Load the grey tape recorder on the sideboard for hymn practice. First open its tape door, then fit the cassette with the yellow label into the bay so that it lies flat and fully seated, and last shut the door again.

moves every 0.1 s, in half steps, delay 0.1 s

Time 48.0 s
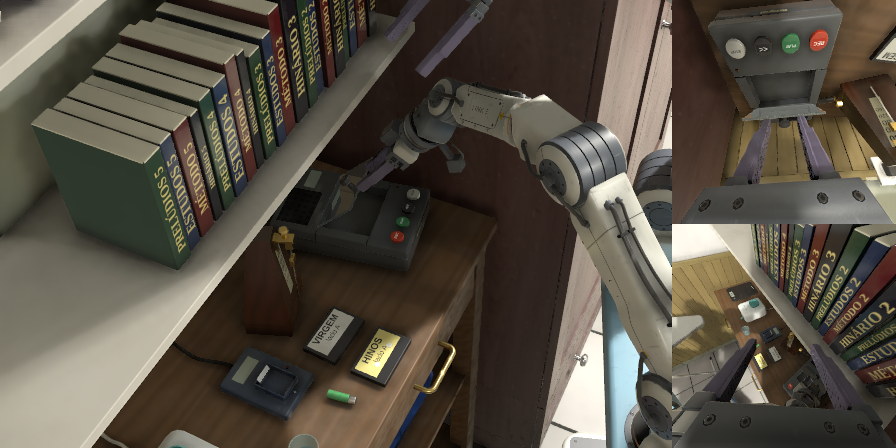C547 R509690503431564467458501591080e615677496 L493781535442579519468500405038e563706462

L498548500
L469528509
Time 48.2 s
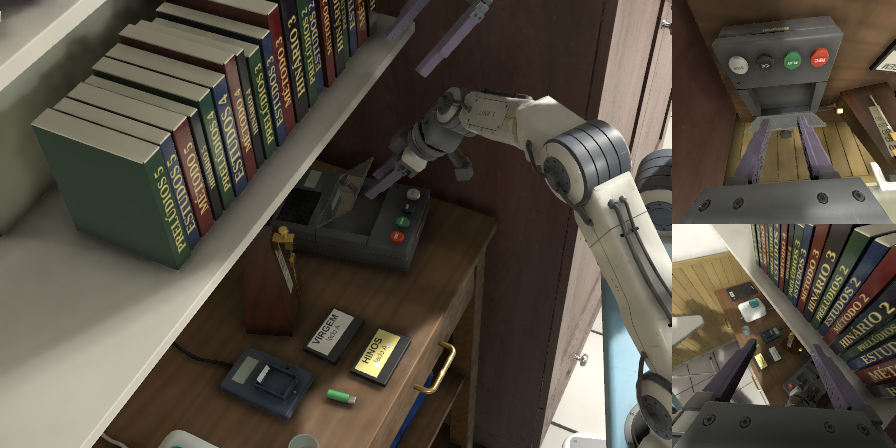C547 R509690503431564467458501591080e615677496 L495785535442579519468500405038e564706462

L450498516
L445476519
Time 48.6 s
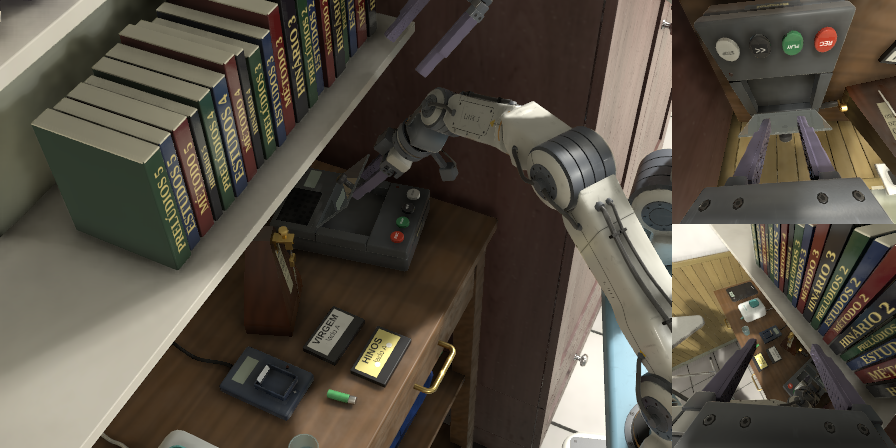C547 R509690503431564467458501591080e615677496 L488785537442579519468500405038e560711464

L446474517
L452480515
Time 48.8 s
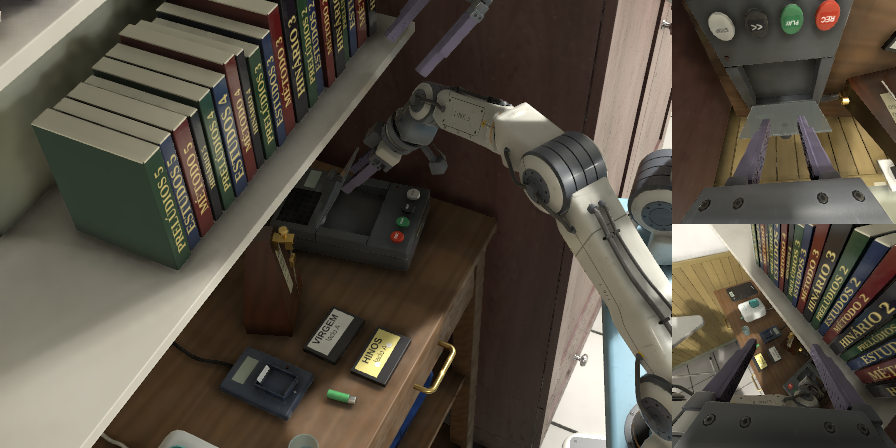C547 R509690503431564467458501591080e615677496 L482782539442579519468500405038e557715466

L462488513
L476494510
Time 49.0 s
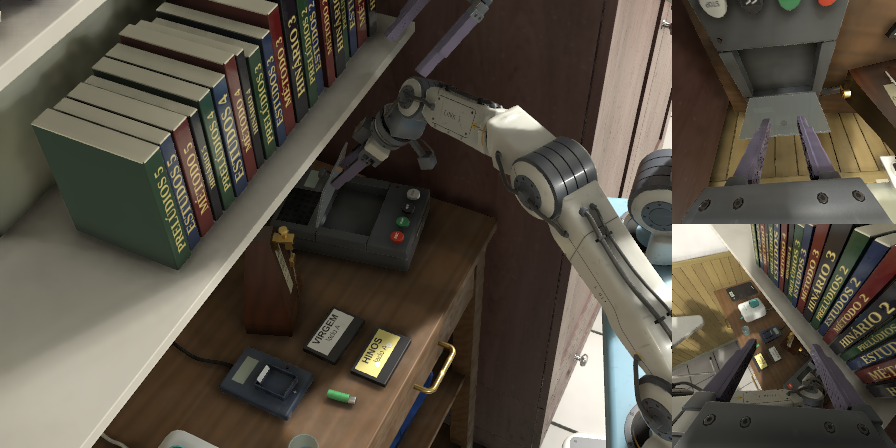C547 R509690503431564467458501591080e615677496 L479781540442579519468500405038e555718467

hold
hold
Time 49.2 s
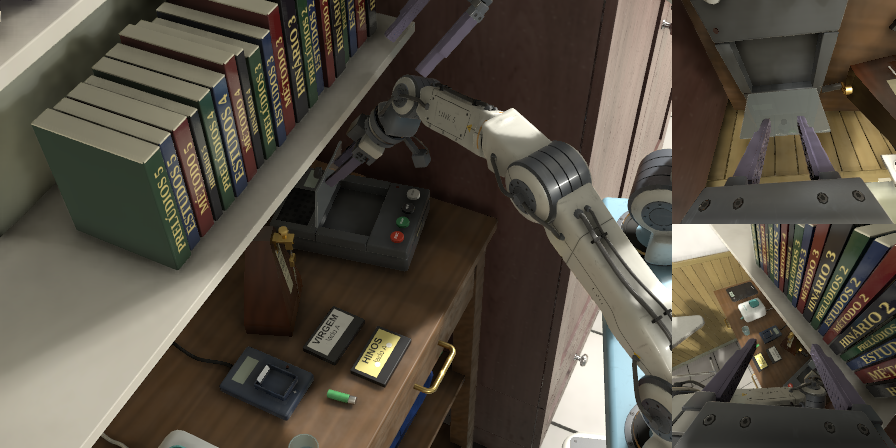C547 R509690503431564467458501591080e615677496 L478780541442579519468500405038e554719467

hold
hold
L513502495503496497500
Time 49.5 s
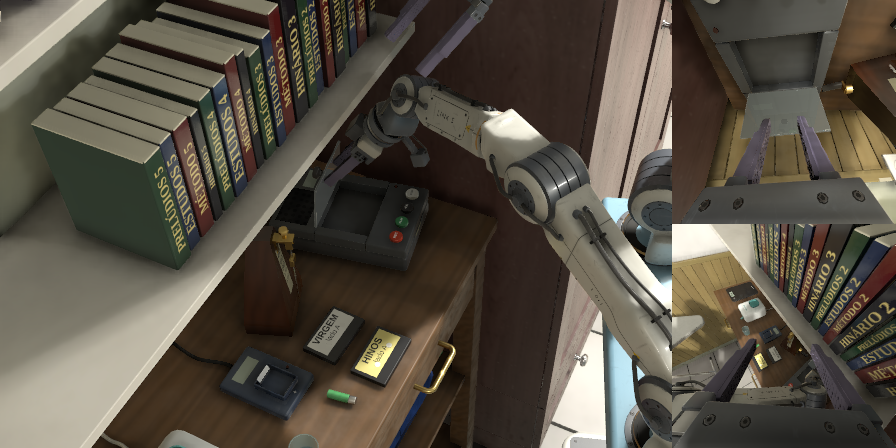C547 R509690503431564467458501591080e615677496 L477780541442579519468500405038e554720467

L530504487504490493500
L556510468509478484500
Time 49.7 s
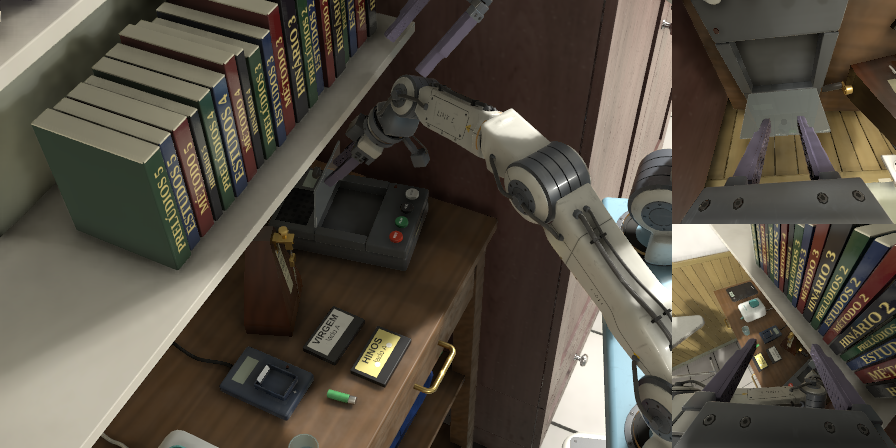C547 R509690503431564467458501591080e615677496 L478780540442579519469501405038e554719467

L572516448511468475505
L563522416512458464500
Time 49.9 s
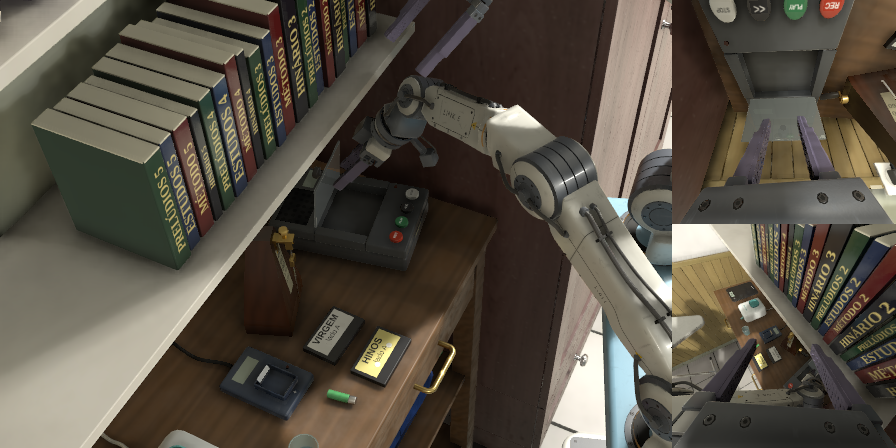C547 R509690503431564467458501591080e615677496 L482781538445581518475504403038e556716466

L540524390515452460505
L517526371516448455500
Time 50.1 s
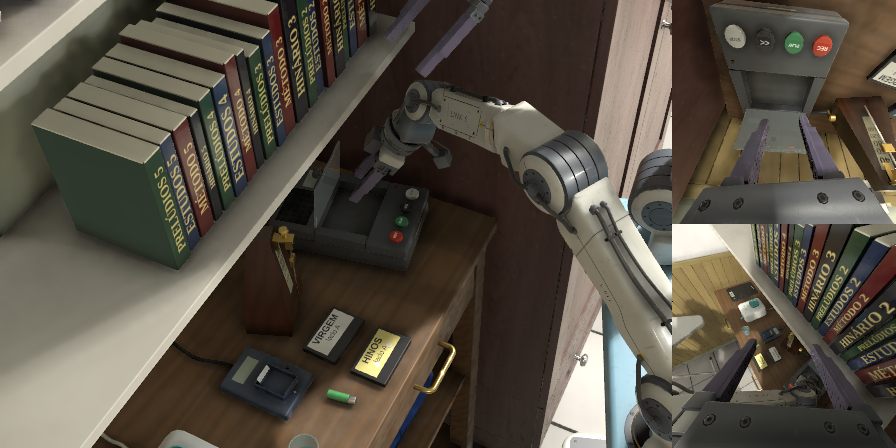C547 R509690503431564467458501591080e615677496 L488784529453587514491511401048e557708461

L507526363516448455504
L505524363516448455500
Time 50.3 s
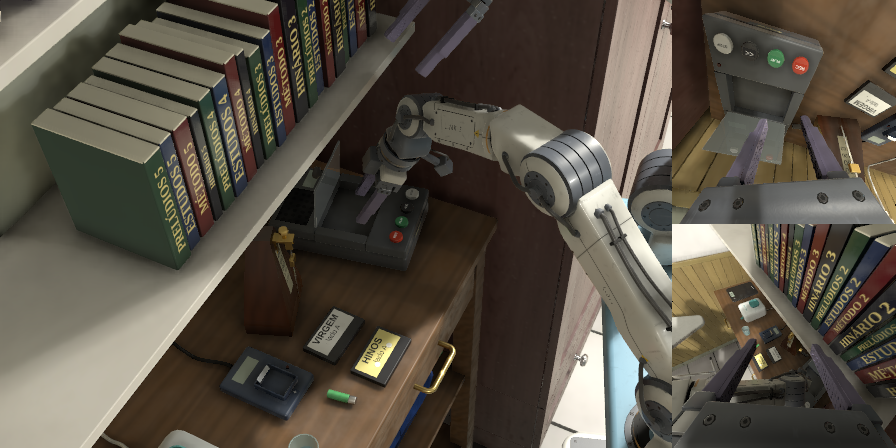C547 R509690503431564467458501591080e615677496 L489786518462592512507516402052e556704455

L503524364516448455505
L502524366516446455500
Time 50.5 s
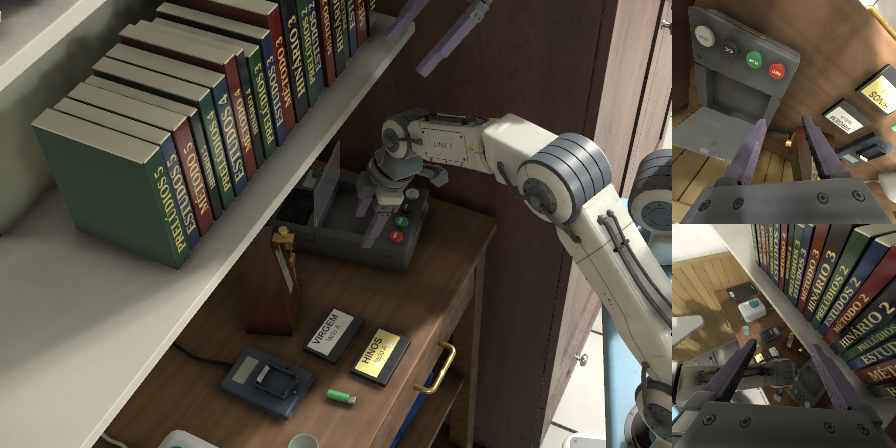C547 R509690503431564467458501591080e615677496 L489787509470595512520519404057e555702452

L502524366516446455504
L502522366516448455500
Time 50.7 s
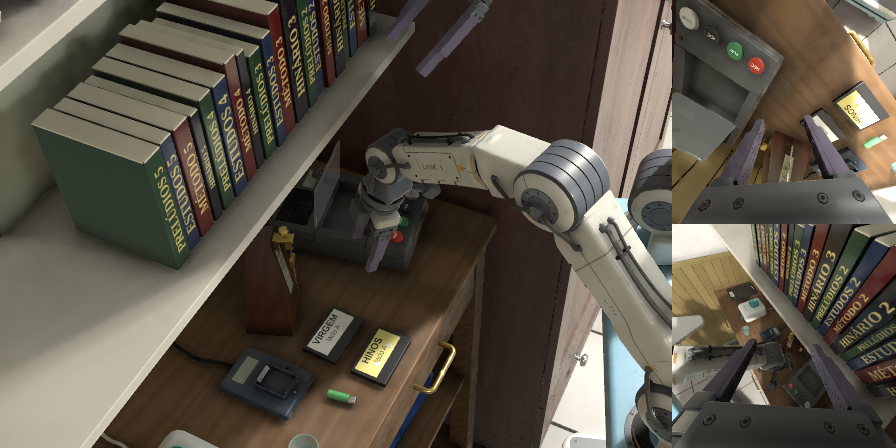C547 R509690503431564467458501591080e615677496 L489790495483598513541519411061e552698443

L502522368517448457505
L503528370517448457500
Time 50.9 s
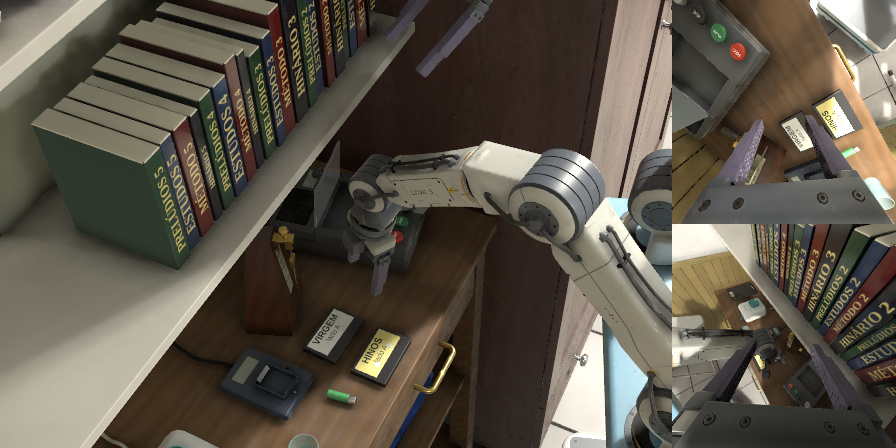C547 R509690503431564467458501591080e615677496 L490791487490598515552518417066e550698440

L502534374516448455504
L501544381517448457500
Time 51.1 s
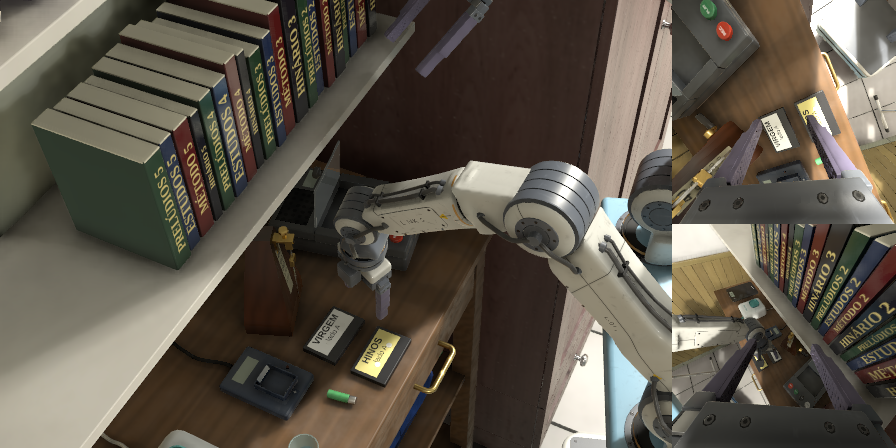C547 R509690503431564467458501591080e615677496 L490793476500598520566515426070e548697434

L499550391515452460500
L500546414513460466500
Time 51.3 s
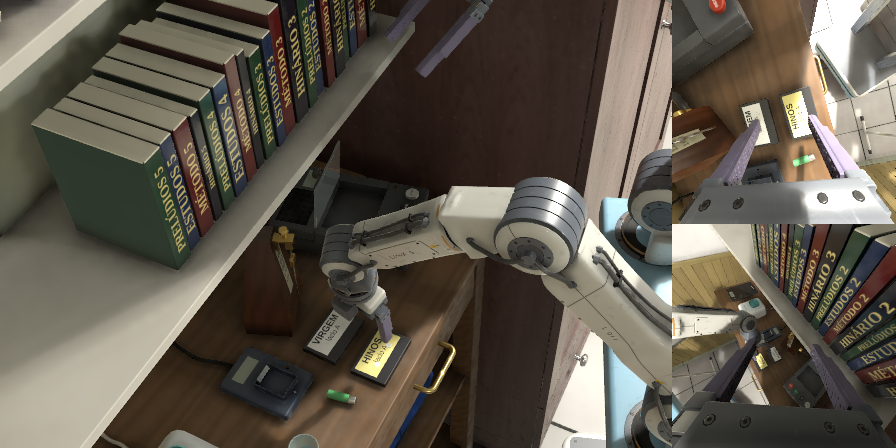C547 R509690503431564467458501591080e615677496 L490797467509596525578509438070e544697429

L500536438509470475500
L502522463507482484500
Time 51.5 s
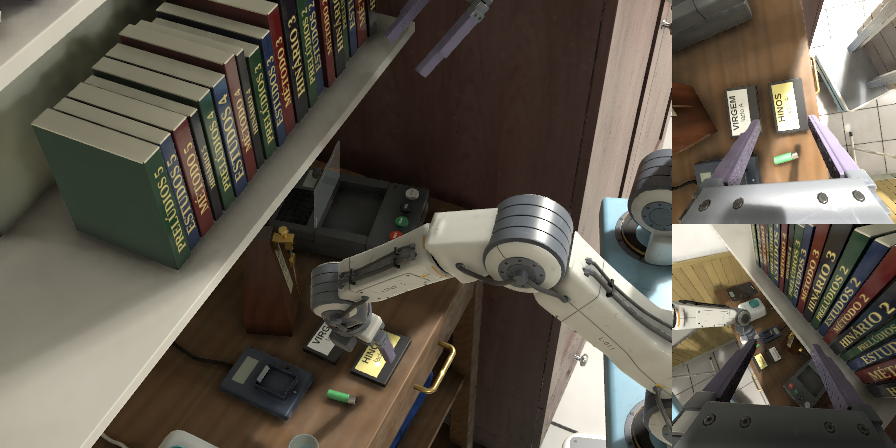C547 R509690503431564467458501591080e615677496 L490802459516594531586503449070e538700422

L501514477502490491503
hold
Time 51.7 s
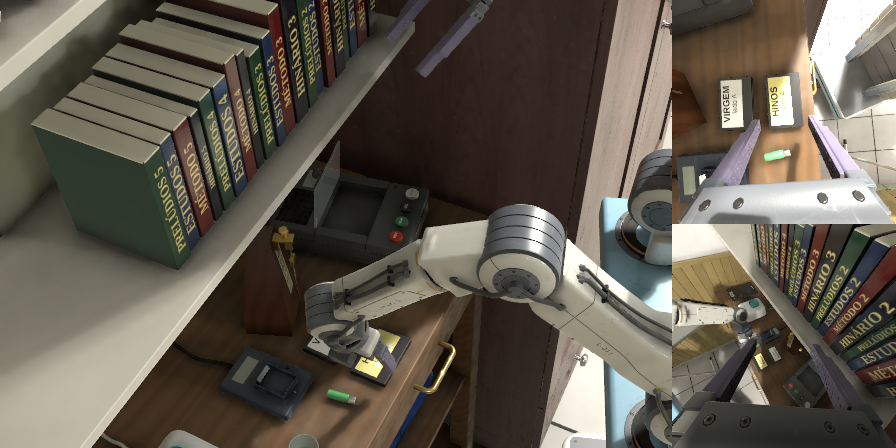C547 R509690503431564467458501591080e615677496 L490803457517593533588501452070e537701421

L501504494500498498500
L500500498
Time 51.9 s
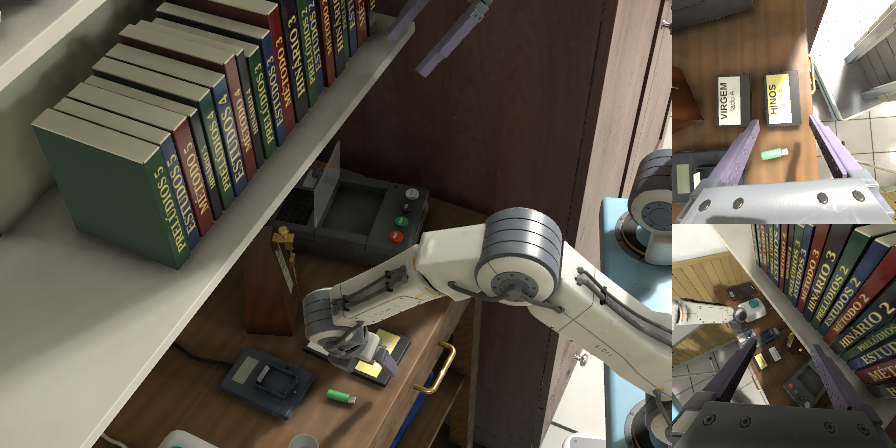C547 R509690503431564467458501591080e615677496 L490803456518593533588500453073e537701421

hold
hold
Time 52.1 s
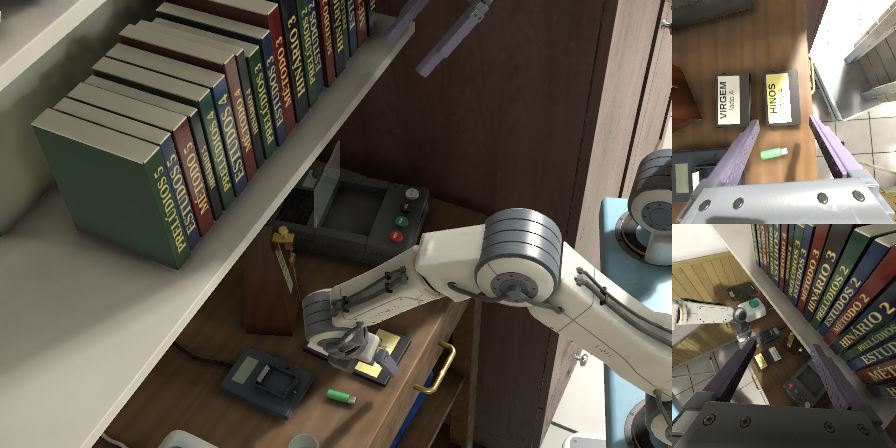C547 R509690503431564467458501591080e615677496 L490803455518593533588500453073e537701421

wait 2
L501512504
L501524506500502500500
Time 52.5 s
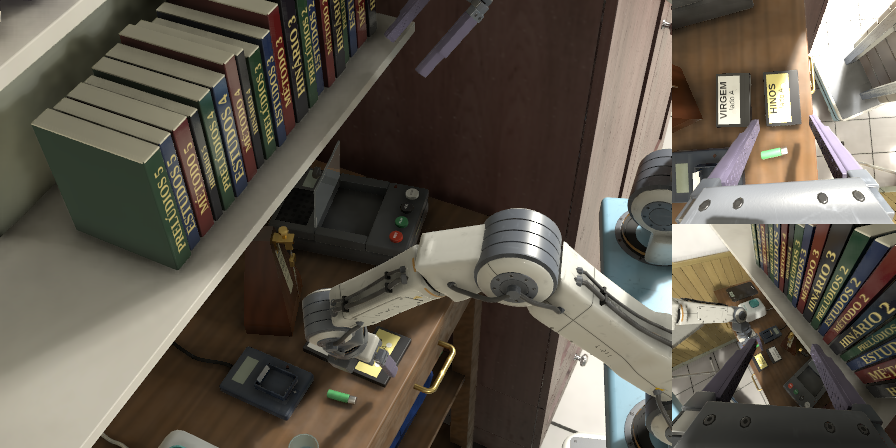C547 R509690503431564467458501591080e615677496 L490804456518593533588500453073e536702421

L504536509
L505540511
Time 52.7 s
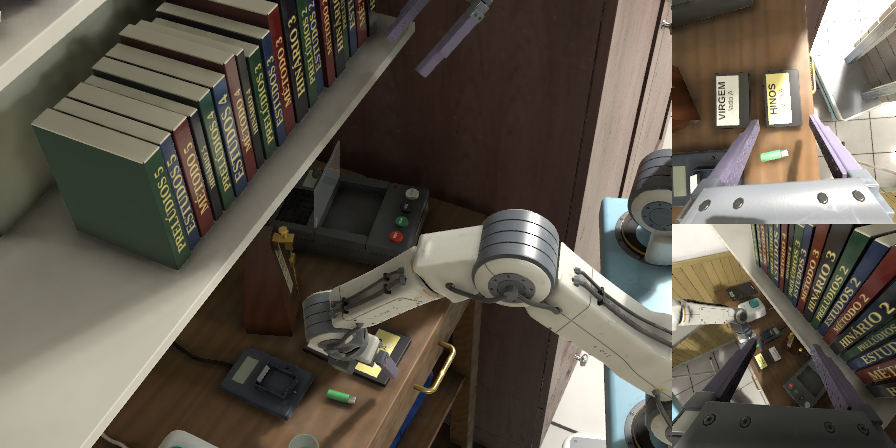C547 R509690503431564467458501591080e615677496 L490806456518593533588500452073e535703421

L505538511500502500500
L507534511
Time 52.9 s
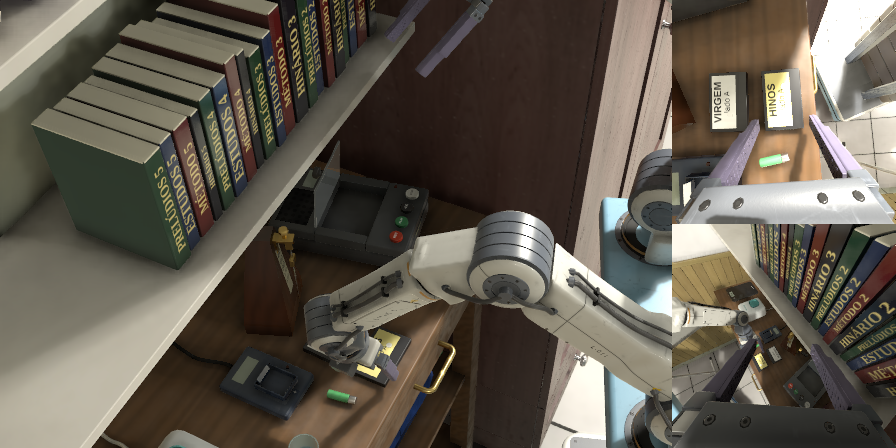C547 R509690503431564467458501591080e615677496 L490810457518593533588499452073e534704422

L504526507
L503518505
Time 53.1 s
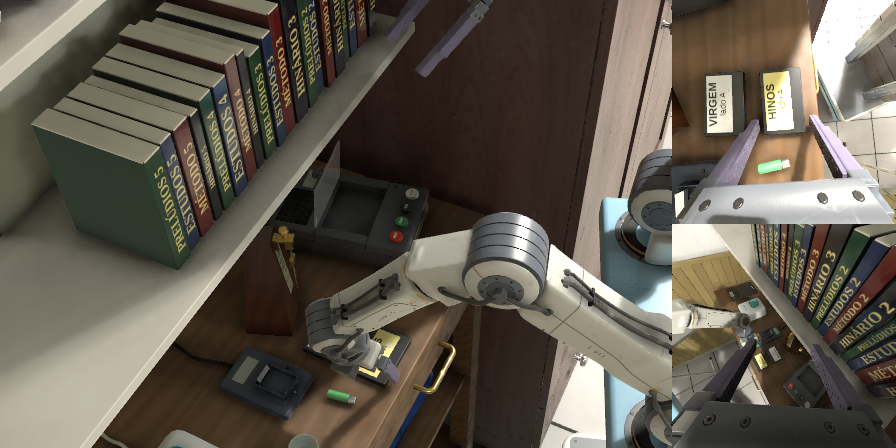C547 R509690503431564467458501591080e615677496 L491812458519593532587499452073e534705423

hold
hold
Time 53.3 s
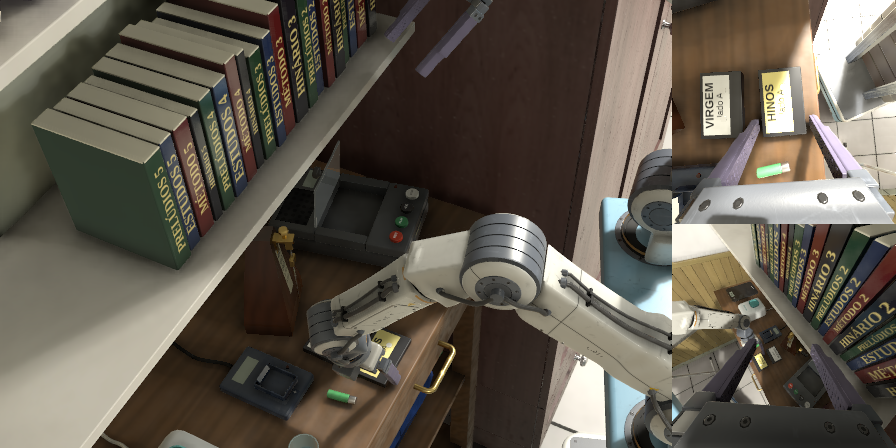C547 R509690503431564467458501591080e615677496 L491813458519593532587499452073e533706423

hold
L500500500500500502485
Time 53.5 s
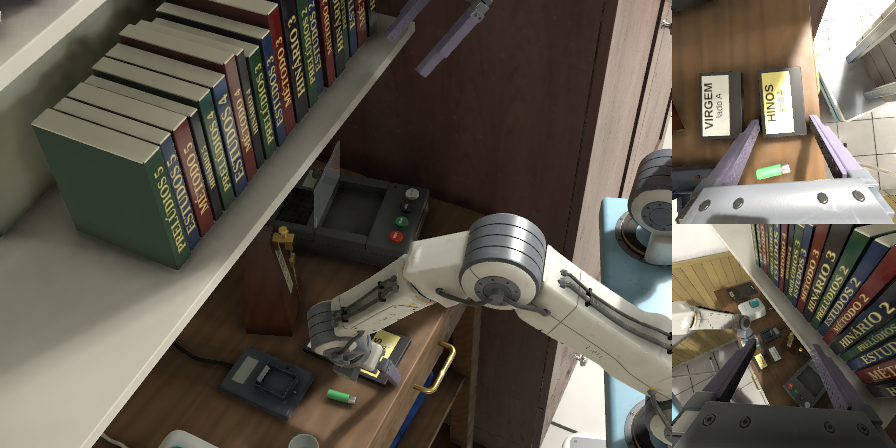C547 R509690503431564467458501591080e615677496 L491813458519593533587499452073e533706423

hold
hold
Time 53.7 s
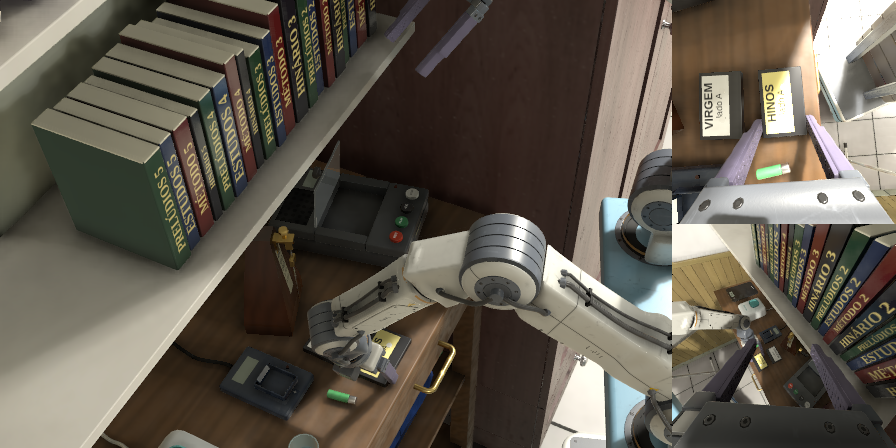C547 R509690503431564467458501591080e615677496 L491813458518593533587500452063e533706423

L500500500500500500500
L500496500500500500494
L500484500
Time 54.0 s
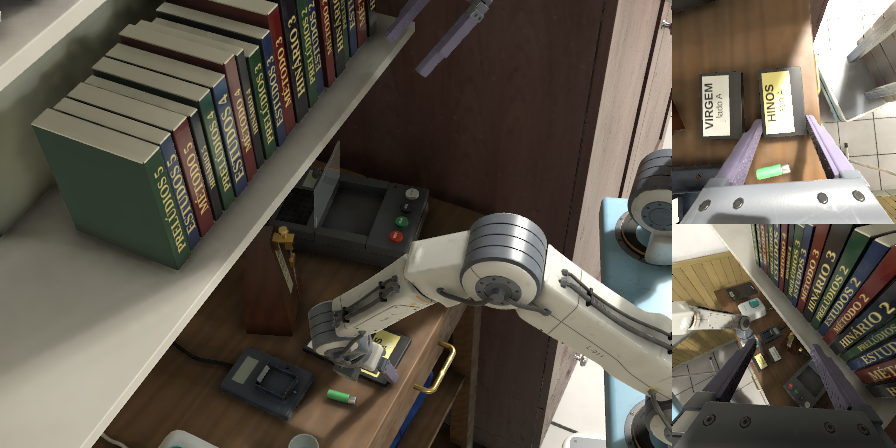C547 R509690503431564467458501591080e615677496 L491813458518593533587500452063e533706423

L500464500
L500432500500498500500
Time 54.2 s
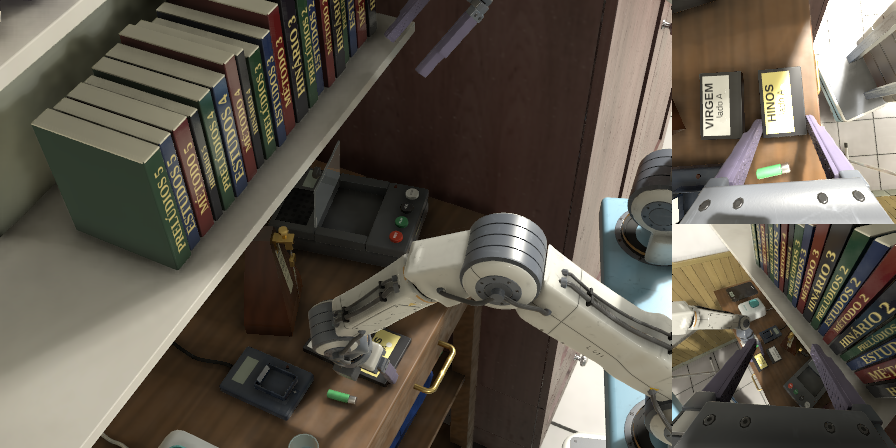C547 R509690503431564467458501591080e615677496 L491812458518593533587500452063e534705423

L499404506500494502500
L497396533503492503500
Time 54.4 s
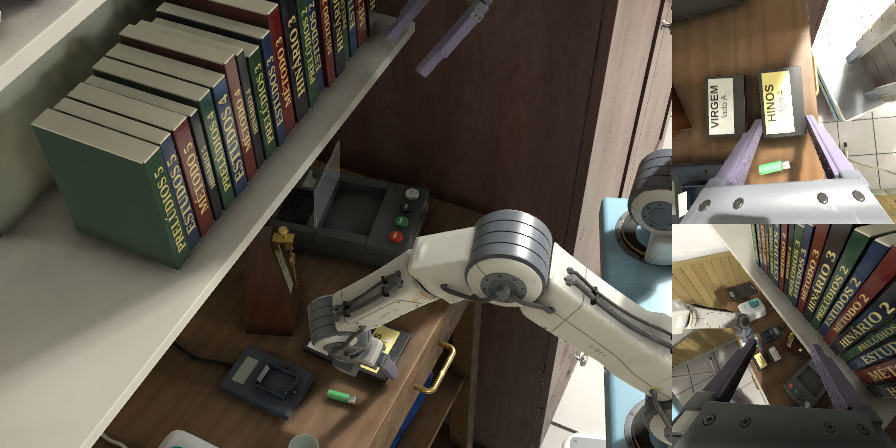C547 R509690503431564467458501591080e615677496 L491809458518593533588500452063e535704423

L497408566503490505500
L495440602503490505500
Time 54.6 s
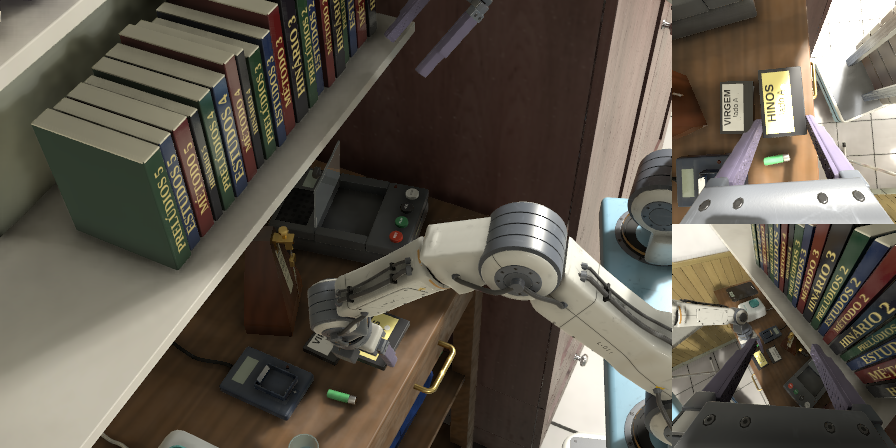C547 R509690503431564467458501591080e615677496 L491800460516593533589501454063e539699422

L492466625503488505500
L493486637503488505500
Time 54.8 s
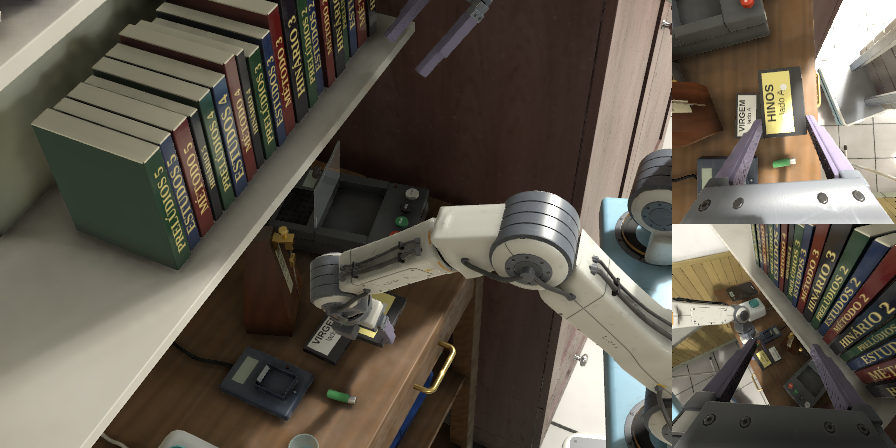C547 R509690503431564467458501591080e615677496 L490794467514593535590503456063e542698424

L492496643503488505500
L493496645503490505500
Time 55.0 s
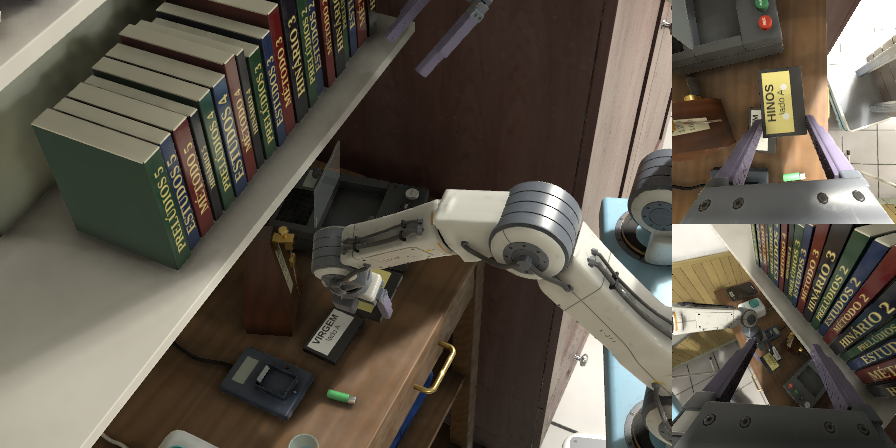C547 R509690503431564468458501591080e615677496 L490792478511593535591504459063e542699429

L493498645503490505500
L493496645504490507500
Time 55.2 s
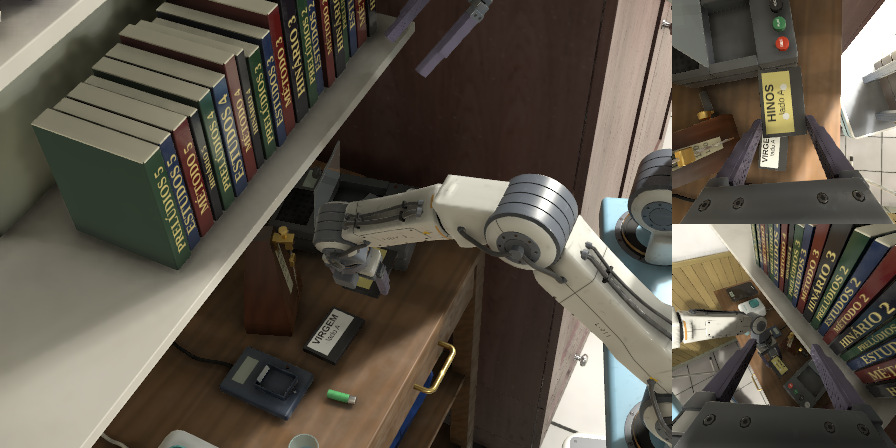C547 R509690503431564468458501591080e615677496 L489792493508593536593506463063e542703438

L493498645504490507500
L487502640504490507500
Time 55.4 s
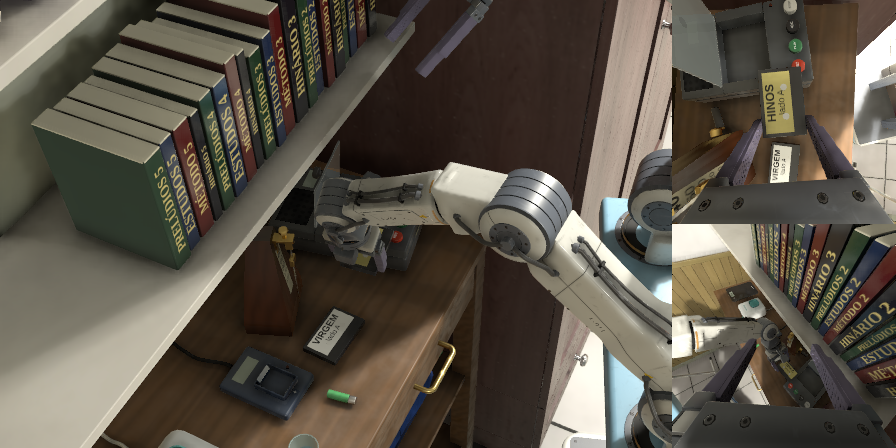C547 R509690503431564468458501591080e615677496 L488792501506593537593508465063e541705441

L483508631503492505500
L479514605
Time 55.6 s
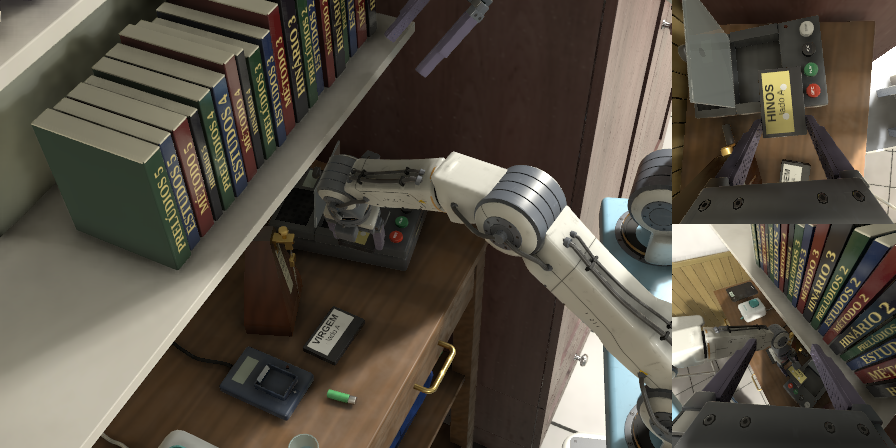C547 R509690503431564468458501591080e615677496 L487792516503593538594510468063e540713450

L479518579
L482514547
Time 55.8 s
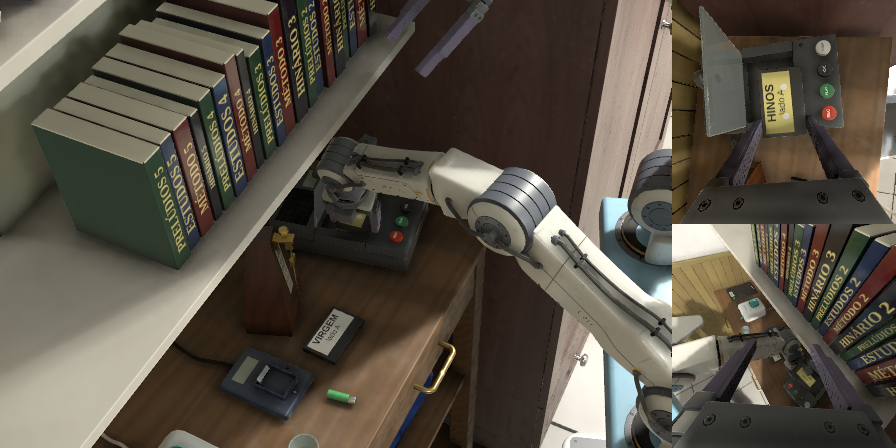C547 R509690503431564468458501591080e615677496 L486793523502592538595511469063e539717453

L488510527
hold
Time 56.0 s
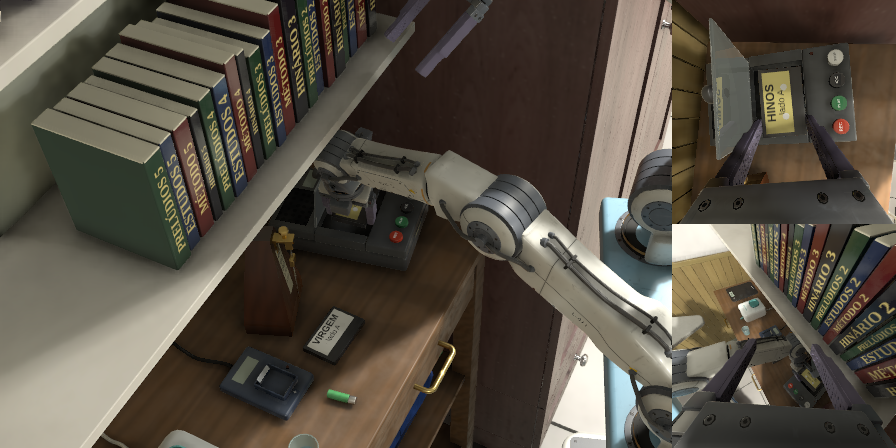C547 R509690503431564468458501591080e615677496 L484794528501592538595511469063e538723456

hold
hold
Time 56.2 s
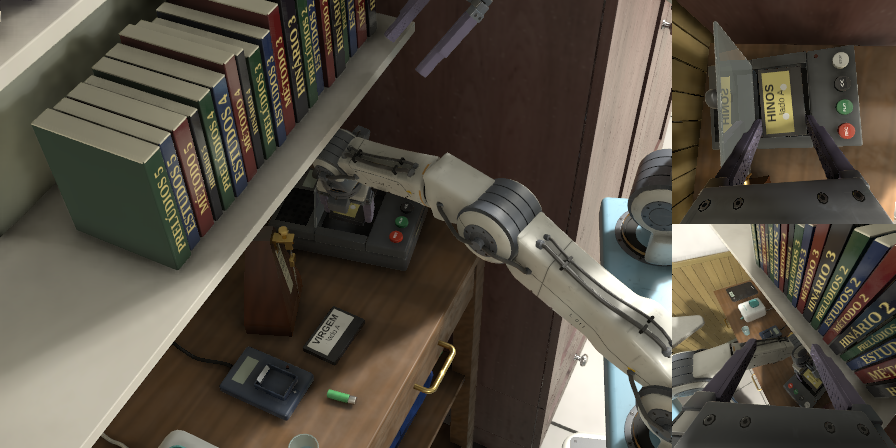C547 R509690503431564468458501591080e615677496 L484795530501592539595511470063e537725457

hold
L497508505498498500500
L496518507
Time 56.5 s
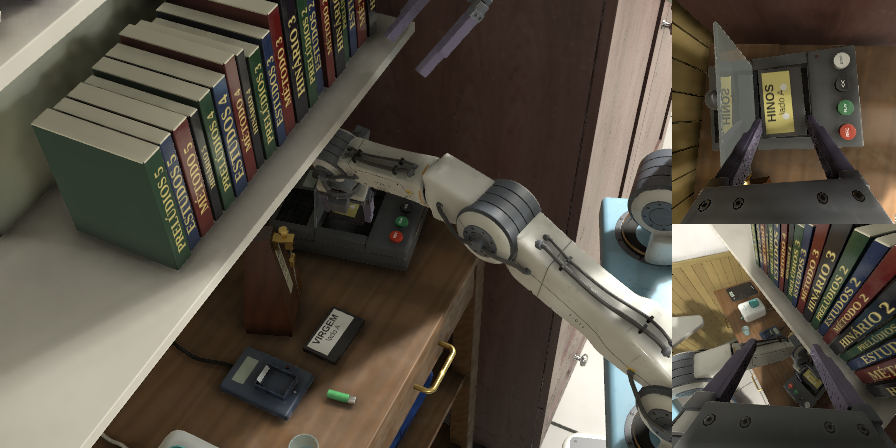C547 R509690503431564467458501591080e615677496 L484795530501592539595512470063e537726457

L496528509496498499500
L497532507
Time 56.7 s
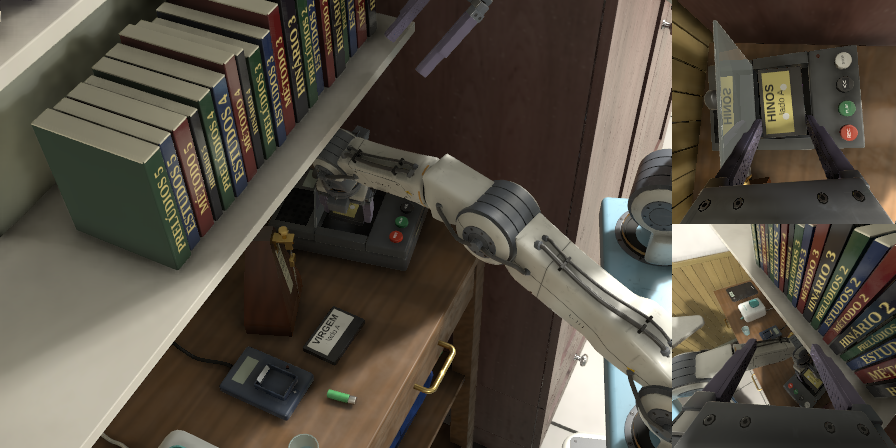C547 R509690503431564467458501591080e615677496 L483796530501593538595511470063e536728458

L499534504497498497500
L500532502
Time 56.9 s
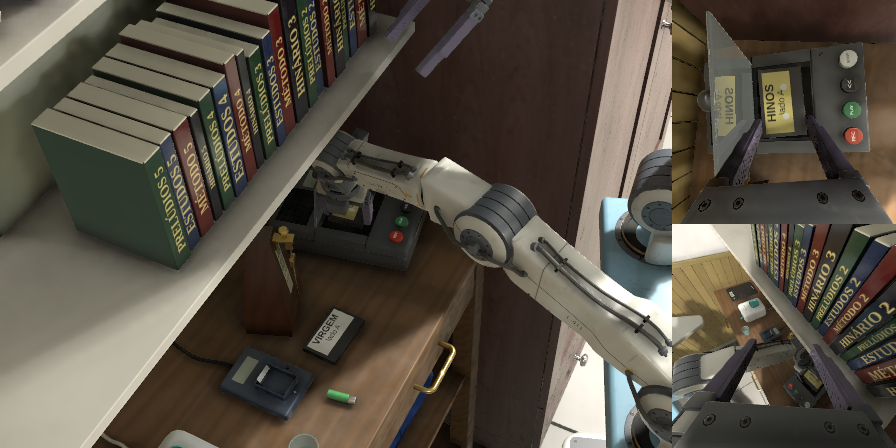C547 R509690503431564467458501591080e615677496 L483798531501593537595511470063e536730459

L500526500499500496500
L500520500
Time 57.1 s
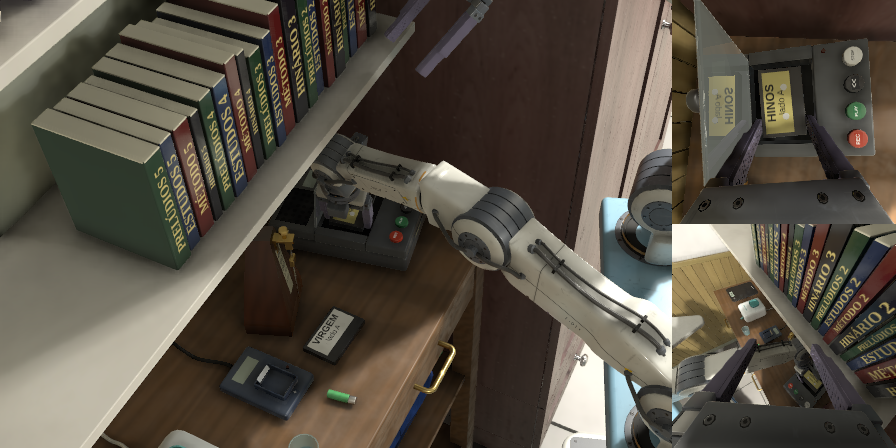C547 R509690503431564467458501591080e615677496 L483802531502593536595509471063e535733459

L500512500
hold
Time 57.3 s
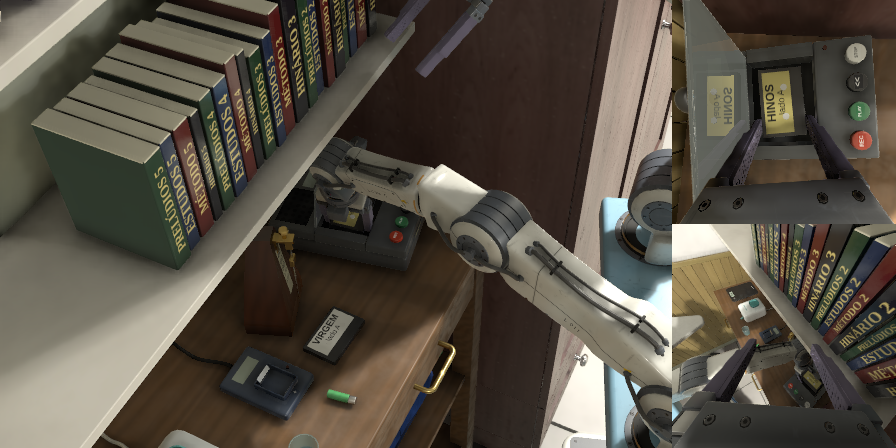C547 R509690503431564467458501591080e615677496 L483803531503593536595509471063e535734459

hold
L500504500498500500510
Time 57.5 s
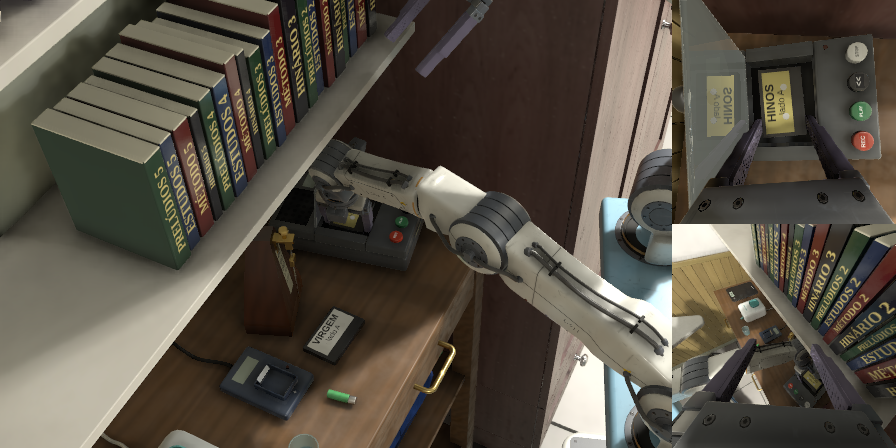C547 R509690503431564467458501591080e615677496 L483804531503593537595508470063e535734459

L502504500498500500504
L502500500
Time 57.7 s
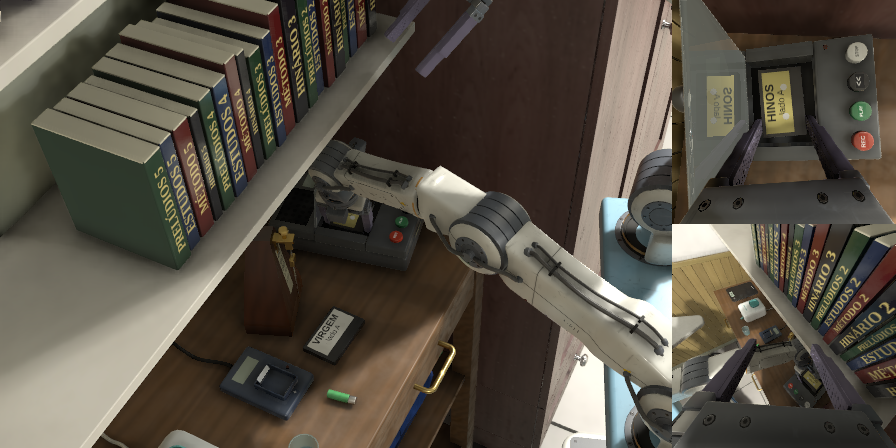C547 R509690503431564467458501591080e615677496 L483804531503593537595508470069e535734459

L501488496503500503500
L499470494506500507500
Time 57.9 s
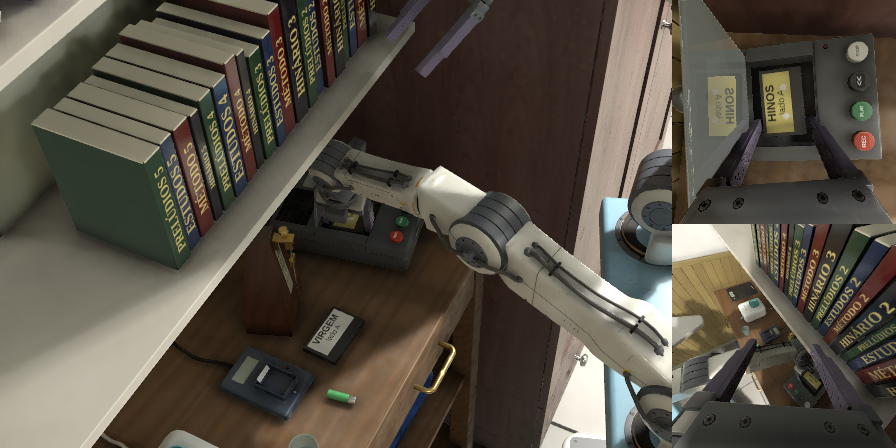C547 R509690503431564467458501591080e615677496 L483804531503593537595508470067e535734459

L500450490507500513500
L504438491506500519500
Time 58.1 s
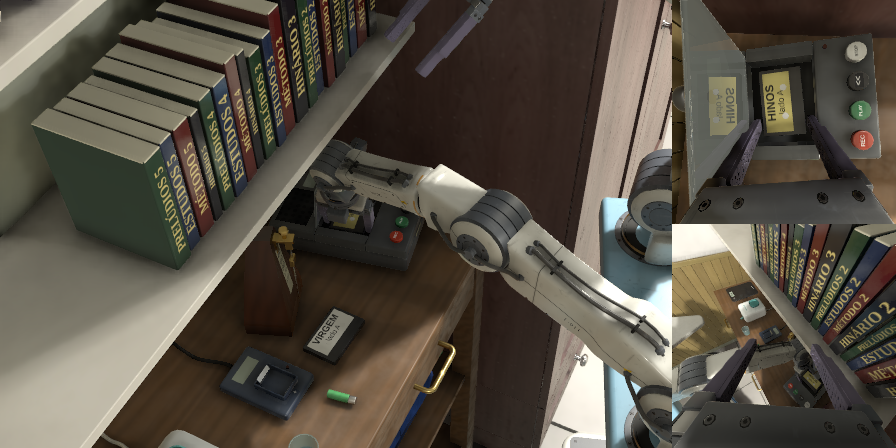C547 R509690503431564467458501591080e615677496 L483801531501592538595511471067e536728458

L511430504508500533500
L518422516511500547460
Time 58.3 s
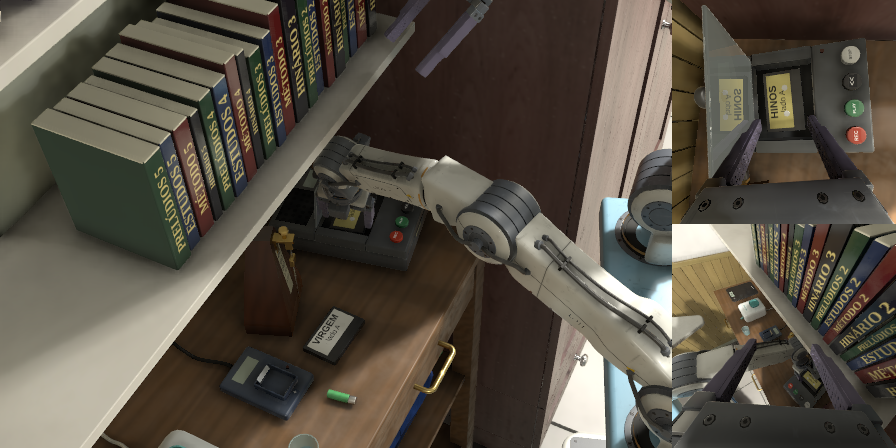C547 R509690503431564467458501591080e615677496 L483798530498592540594515471067e538724457

L514414515512500561460
L502406508513498567460
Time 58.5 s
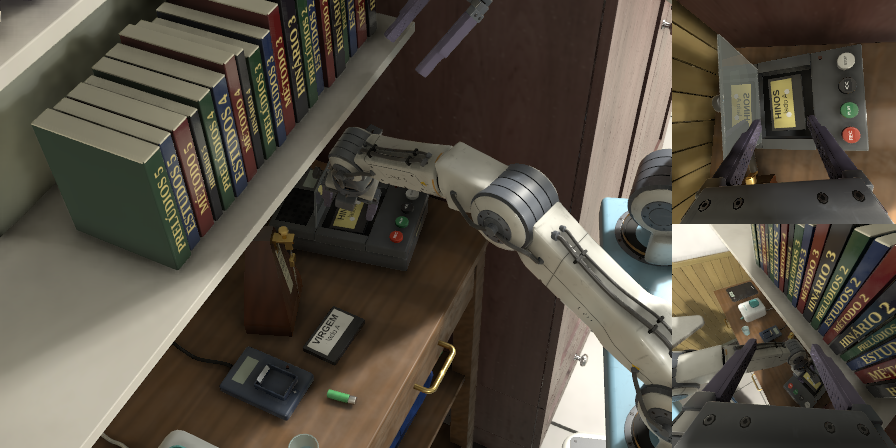C547 R509690503431564467458501591080e615677496 L484792531487590542592526471059e543715455

L480406503515500564471
L459414508514500558500
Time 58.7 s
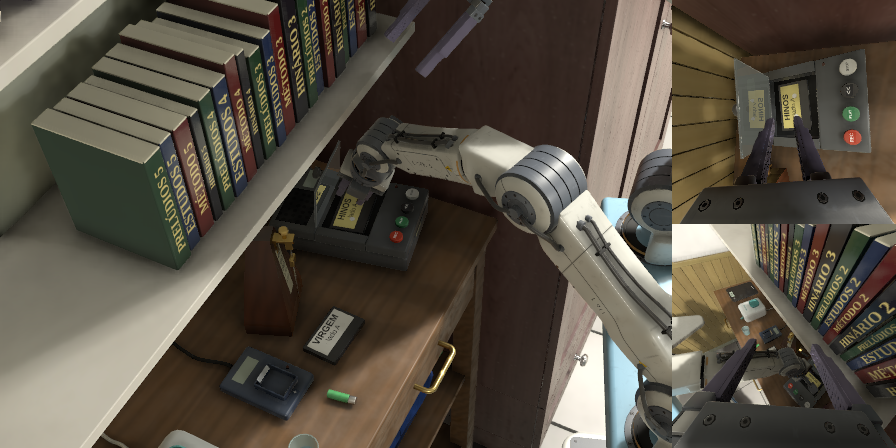C547 R509690503431564467458501591080e615677496 L485784532471584545586544473026e550706453

L432432518510500543500
L412454529507500529500
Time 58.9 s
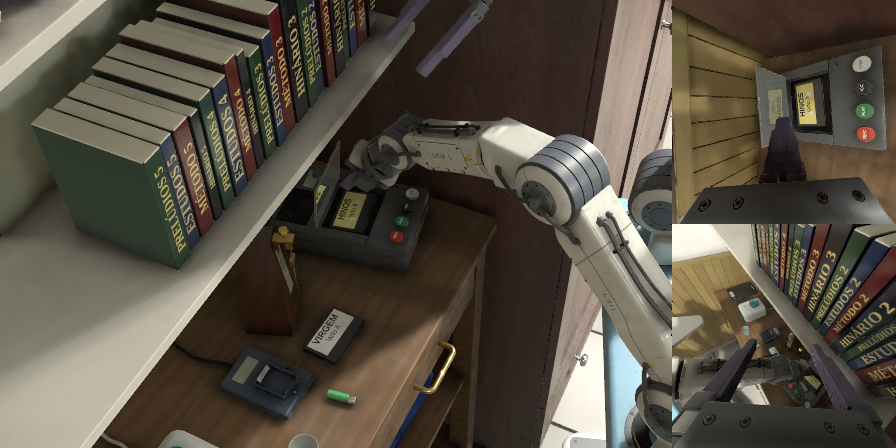C547 R509690503431564467458501591080e615677496 L482777532457576548577559475000e555701450

L418494527
L437530519
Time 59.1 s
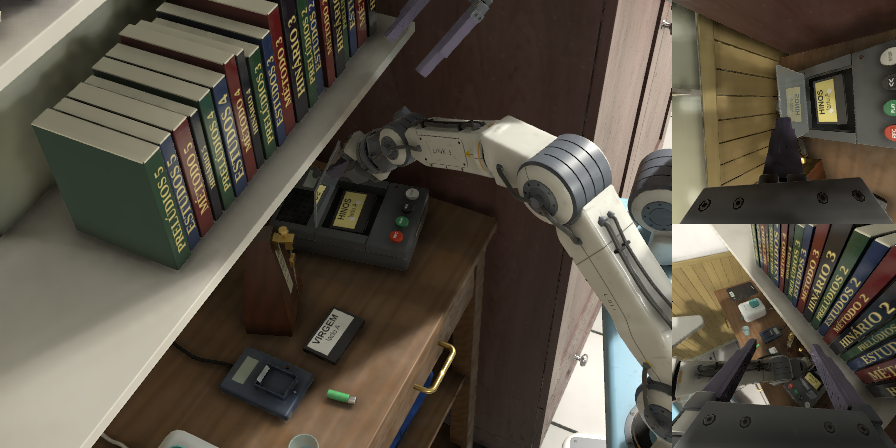C547 R509690503431564467458501591080e615677496 L476772534449570550570567477000e554702451

L465538510
hold
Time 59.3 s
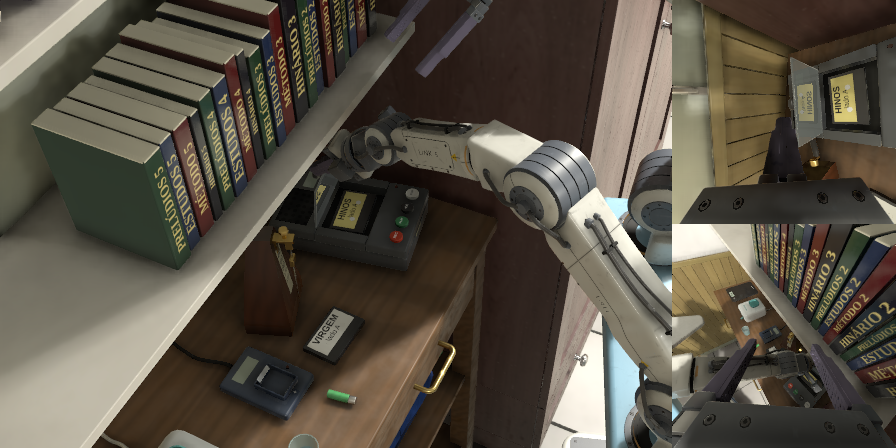C547 R509690503431564467458501591080e615677496 L469775536448569550569569477000e549708454

hold
hold
